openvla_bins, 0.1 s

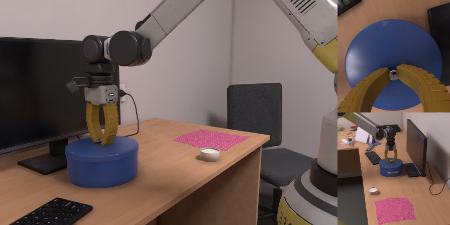R -185 88 845, -1 98 19, -76 -13 64, 14. Camera 332, 0 -98 -18

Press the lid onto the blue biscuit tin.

128 124 127 128 128 128 89
